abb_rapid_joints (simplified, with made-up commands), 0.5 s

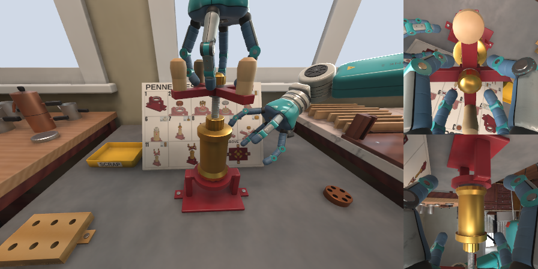R joints 62 49 -70 81 -46 65 47, 448 -116 141, -31 76 -57, -81 11 58, 105, tips 0 -59 123, 59 0 123, 0 59 123, -59 0 123. L joints 96 21 -66 86 -85 98 -113, 409 -25 285, -1 0 -100, -95 31 1, 58, tips 0 36 123, 36 0 123, 0 -36 123, -36 0 123. Torso joints 448. Base. Head 0 28. Camera 168 0 309, 88 0 -47, 0 -100 0
T_ROB_R: MoveAbsJ [61.8,49.0,-69.8,81.1,-45.7,65.2,46.6], v10, fine, tool0;
T_ROB_R: g_MoveTo 104.8;
T_ROB_R: Set_thumb [0.0,-59.0,123.1];
T_ROB_R: Set_index [59.2,0.0,123.3];
T_ROB_R: Set_middle [0.0,59.2,123.3];
T_ROB_R: Set_ring [-59.2,0.0,123.0];
T_ROB_L: MoveAbsJ [95.7,20.8,-65.7,86.3,-85.0,97.7,-113.1], v10, fine, tool0;
T_ROB_L: g_MoveTo 58.3;
T_ROB_L: Set_thumb [0.0,35.9,123.0];
T_ROB_L: Set_index [35.8,0.0,123.2];
T_ROB_L: Set_middle [0.0,-35.9,123.1];
T_ROB_L: Set_ring [-35.9,0.0,123.2];
Set_torso [448.2];
Set_base [0.0,0.0,0.0];
Set_head [-0.1,28.0];

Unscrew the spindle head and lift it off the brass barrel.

T_ROB_R: g_MoveTo 105.4;
T_ROB_R: Set_thumb [0.0,-58.9,123.0];
T_ROB_R: Set_index [59.0,0.0,123.2];
T_ROB_R: Set_middle [0.0,59.3,123.2];
T_ROB_R: Set_ring [-59.6,0.0,122.9];
T_ROB_L: MoveAbsJ [94.2,20.5,-66.9,86.9,-86.4,96.2,-112.7], v40, fine, tool0;
T_ROB_L: g_MoveTo 53.0;
T_ROB_L: Set_thumb [0.0,31.8,123.0];
T_ROB_L: Set_index [31.8,0.0,123.2];
T_ROB_L: Set_middle [0.0,-31.9,123.1];
T_ROB_L: Set_ring [-31.8,0.0,123.2];
